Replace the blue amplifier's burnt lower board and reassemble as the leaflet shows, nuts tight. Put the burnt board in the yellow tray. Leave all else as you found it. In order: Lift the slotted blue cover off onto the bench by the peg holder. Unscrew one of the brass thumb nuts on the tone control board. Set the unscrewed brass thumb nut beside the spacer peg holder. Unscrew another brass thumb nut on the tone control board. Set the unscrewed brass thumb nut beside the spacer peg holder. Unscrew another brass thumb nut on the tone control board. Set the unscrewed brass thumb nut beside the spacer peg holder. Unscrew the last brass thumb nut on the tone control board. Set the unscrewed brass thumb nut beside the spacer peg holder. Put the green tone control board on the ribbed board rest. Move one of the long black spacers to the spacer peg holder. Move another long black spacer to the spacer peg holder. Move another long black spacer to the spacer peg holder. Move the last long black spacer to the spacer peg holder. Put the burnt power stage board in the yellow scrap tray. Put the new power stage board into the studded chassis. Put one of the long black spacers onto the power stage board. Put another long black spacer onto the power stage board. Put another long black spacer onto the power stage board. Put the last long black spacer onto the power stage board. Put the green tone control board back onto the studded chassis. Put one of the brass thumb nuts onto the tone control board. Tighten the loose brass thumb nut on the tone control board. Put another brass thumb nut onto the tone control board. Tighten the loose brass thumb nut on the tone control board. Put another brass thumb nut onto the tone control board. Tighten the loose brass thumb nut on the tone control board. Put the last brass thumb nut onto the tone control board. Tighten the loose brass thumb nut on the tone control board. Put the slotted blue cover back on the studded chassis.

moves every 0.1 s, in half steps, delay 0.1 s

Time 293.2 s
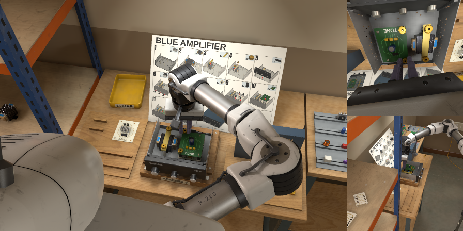C551 R499720416500600500400500494013e543645340

R500500500500386500500
R500500500500386500500
R500500500502386500500
R500500500502386500500
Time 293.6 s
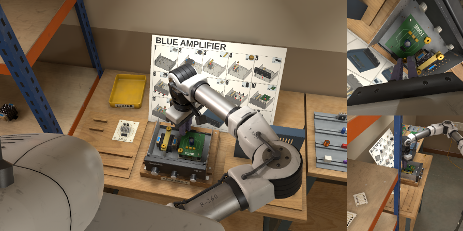C551 R499720416500600500439500421013e544648340

R500500500500386498500
R500500500500386498500
R500500500500386500500
R500500500500388500500
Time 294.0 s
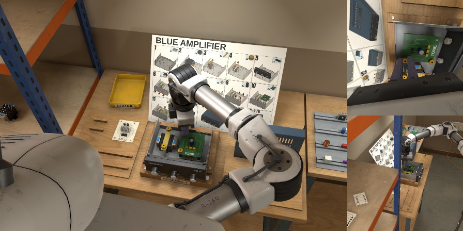C551 R499720416500600500520500402013e544651339

R500500500500388500500
R500500500500386500500
R500500500502386500500
R500500500502386500500
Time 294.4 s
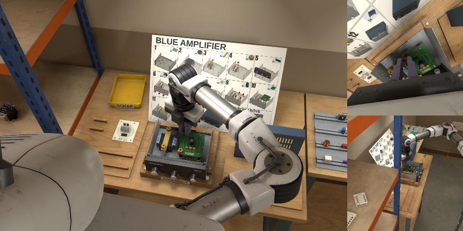C551 R499720416500600500587500451013e545653339

R500500500500386498500
R500498500500394498500
R500496502500434500500
R500494500500476500500
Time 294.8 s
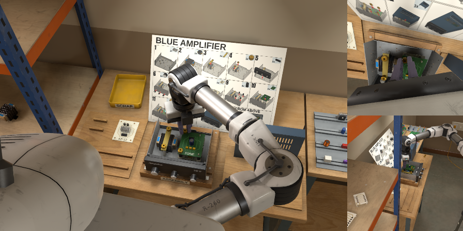C551 R499720416500600500598500521013e545655339

hold
hold
hold
R500488500
R500476500
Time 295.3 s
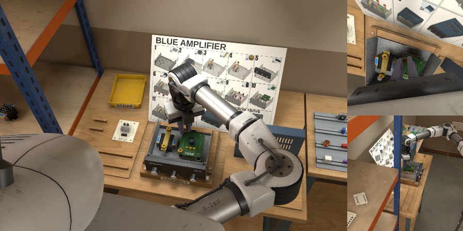C551 R499719416500600500595500531013e545655339

R504466494500506500500
R513462487500514500500
R530470472500530500500
R547484452500548500500e521494441
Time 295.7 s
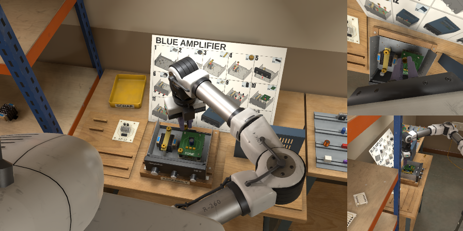C551 R499713416500600500596500528013e545651337

R564494433500566502500
R576500420498580502500
R583500416498586500500
R584504420498586500500
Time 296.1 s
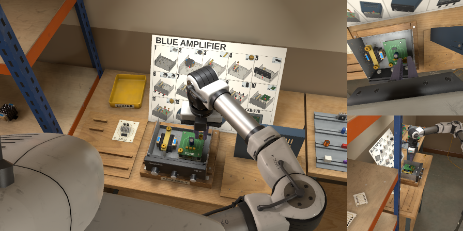C551 R513710402500600500598500480013e551650319

R590514433500586500500
R597522445500586500500
R605528452500588500500
R609530456500588500500
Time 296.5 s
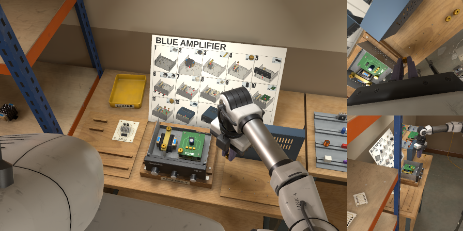C551 R530712388500600500571500430013e552649298

R606530460500586500500
R598530461500580500500
R580532468500566500500
R561536475500550500500
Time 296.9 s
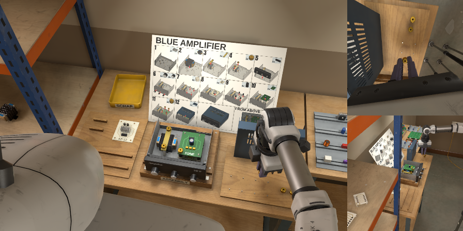C551 R555719377500600500506500400013e551651287

R537546486500530498500
R518554493500514498500
R506550498
R502540500500502500510
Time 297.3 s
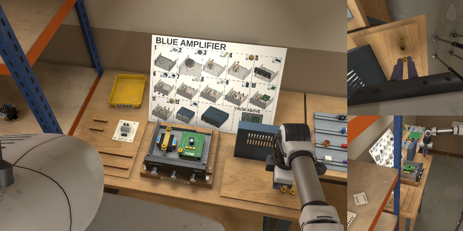C551 R564729373500600500480500402013e552655285

R500524500
hold
hold
R500500500
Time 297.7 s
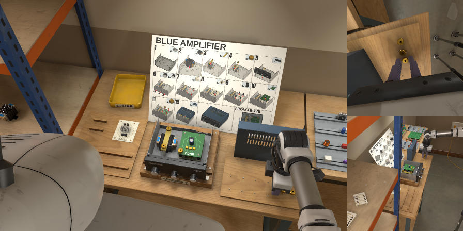C551 R565735373500600500479500402023e552658286

hold
hold
R500482500
R498460500
R496442500500502500500
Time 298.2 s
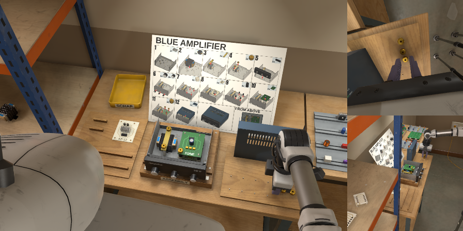C551 R565734373500600500479500402023e552658286

R490436501500508500500
R476442507500526500500
R455458512500544502500
R431472520500566502500
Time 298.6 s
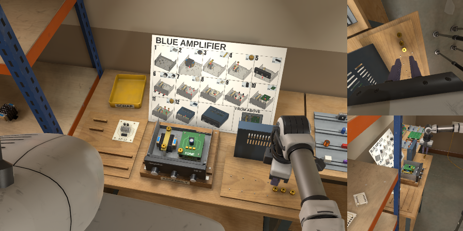C551 R561720374500600500466500406023e551650285

R412480525500586500500
R404484529500596500500
R402484527500598502500
R402484527500598502500
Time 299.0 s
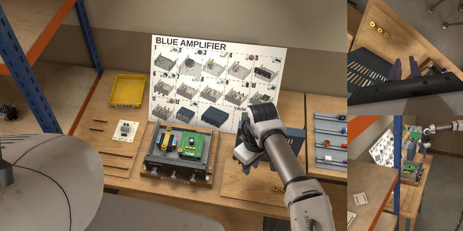C551 R542715380501600500417501445023e550644290

R402486529500600502500
R402490533500600502500
R404494537500600502500
R406498541500600502500
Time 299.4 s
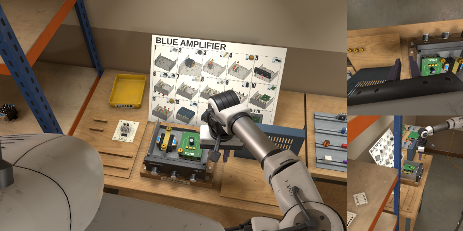C551 R520713387500600500401500516023e549636301

R408500543500598502500e490496582
R416500541500590500500e496520576
R426502536500578500500e498536568
R447500525500558502500e497528550
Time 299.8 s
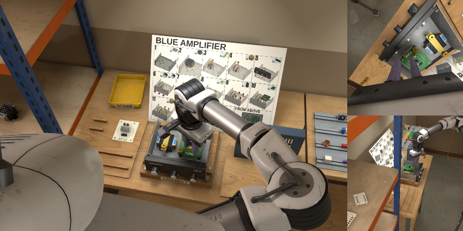C551 R501713396500600500435500576023e547634319

R467500514500536500500e496510530
R486500507500518500500e497502514
Re500500502
hold
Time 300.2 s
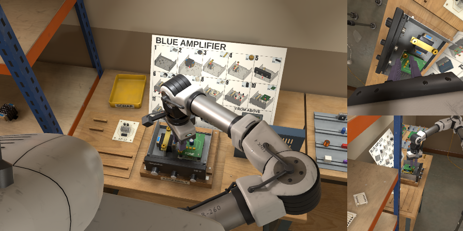C551 R495713399500600500454500589023e546637327

hold
R500516500
R500532500
R500534500
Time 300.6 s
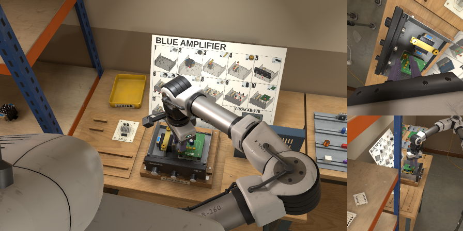C551 R495715399500600500454500589023e546638327

R500526500
R500518500
hold
R500502500
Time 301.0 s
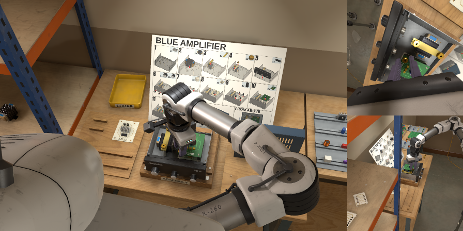C551 R495720399500600500454500589023e547640328

R500502500500500500484
hold
hold
hold
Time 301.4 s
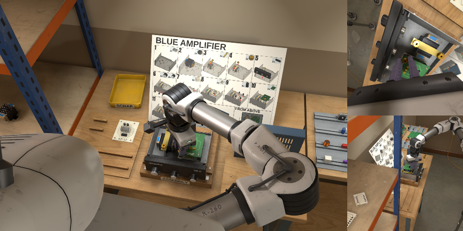C551 R495720399500600500454500589017e547641328

hold
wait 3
R500500500500450500500
R500500500502400500500
R500500500502382500500
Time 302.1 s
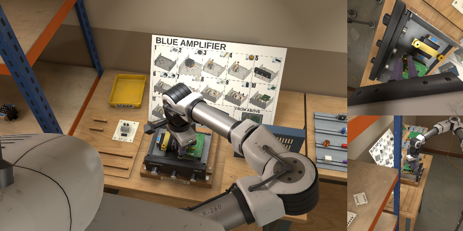C551 R495720399500600500450500587013e547641328

R500500500500382500500
R500500500500382500500
R500500500502380500500
R500500500502380500500
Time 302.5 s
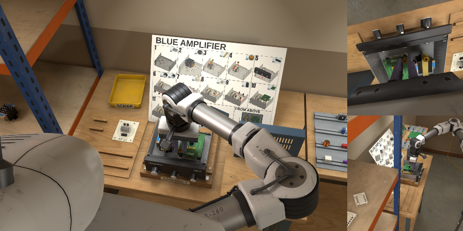C551 R495720399500600499402500517013e548645328

R500500500500382500500
R500500500500382500500
R500500500500380500500
R500500500500380500500
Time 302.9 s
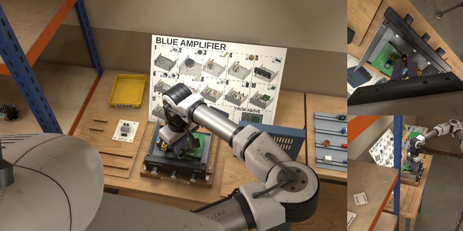C551 R495720399500600500425500434013e548648327

R500500500500380500500e504520498
R500500500502382500500
R500500500502382500500
R500500500500380500500
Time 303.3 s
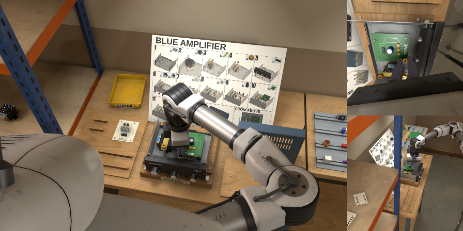C551 R495720399500600500505500400013e549652327

R500500500500380500500
R500500500502382500500
R500500500502382500500
R500500500500380500500
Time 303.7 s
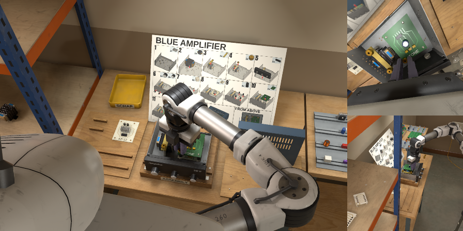C551 R495720399500600500587500451013e549654327

R500500500500388500510
R500500500500422500509
hold
R500500500500536500500
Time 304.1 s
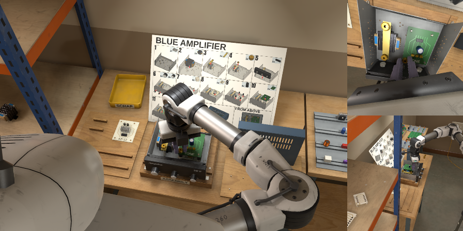C551 R495720399500600500598500521015e549655327

R500500500500592500500
R500500500500616500500e500496500
R500500500500620500500
R500500500500620500500
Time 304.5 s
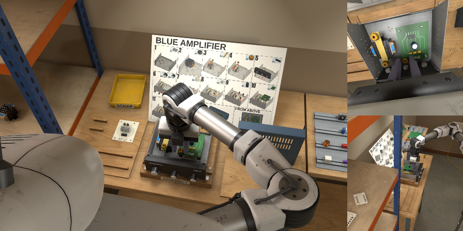C551 R495720399500600500599500485022e549654327

R500500500500618500500
R500500500500618502500
R500500500500620502500
R500500500500620500500
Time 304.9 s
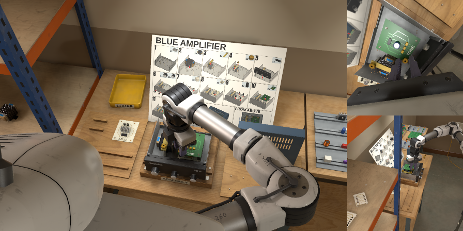C551 R495720399500600500540500408022e549652327

R500500500500620500500
R500500500500620502500
R500500500500618502500
R500500500498618500500e498492502
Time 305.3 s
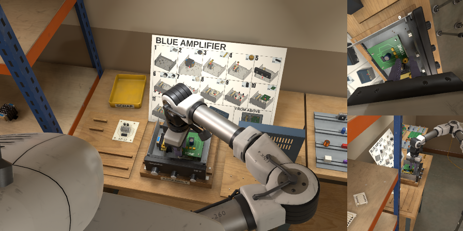C551 R495720399500600500452500412022e549649327

R500500500498620500500
R500498500500620500500
R500498500500620500500
R500500500500618500500
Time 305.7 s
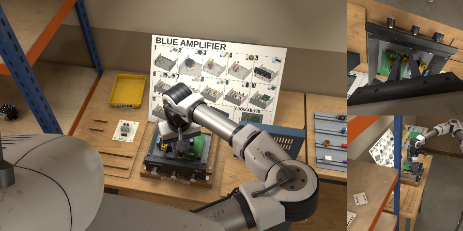C551 R495720399500600500402500483022e548646328

R500502500500618500500
R500500500500620500500e496486502
R500498500500620500500
R498500500500618502500
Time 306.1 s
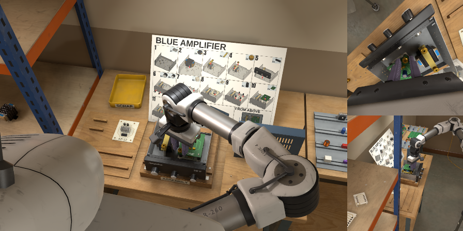C551 R495720399500600500425500566022e547642328

R498500500500618502500
R500500500498620500500
R500500500498612500484
R500500500500578500500
